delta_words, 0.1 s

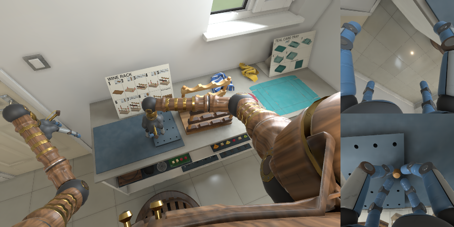R -100 890 454, 0 100 -1, -87 0 50, 30, tips 0 -25 179, 25 0 178, 0 25 178, -25 0 179. L -638 818 356, 0 100 0, 95 0 30, 195, tips 0 110 179, 110 0 179, 0 -110 179, -110 0 179. Base. Head -18 56. Camera 942, 0 83 55, 100 0 0

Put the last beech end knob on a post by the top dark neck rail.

R down 9 tipaway 0 close 11t500506500i495500501m500494501r505500500 L right 0 tipaway 0 B500500500
